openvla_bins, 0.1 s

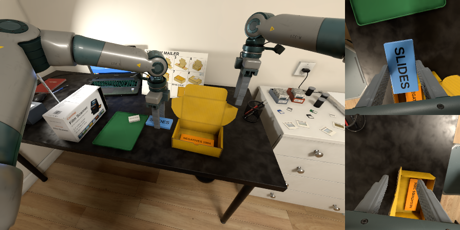R 272 -69 608, -3 83 55, -26 52 -81, 60. L -58 26 653, -1 76 65, 26 -62 74, 55. Base. Head 12 40. Camera 560, 0 -76 -65

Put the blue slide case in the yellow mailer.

128 128 128 128 128 128 120 150 132 126 128 129 129 103 128 128 128 128 128
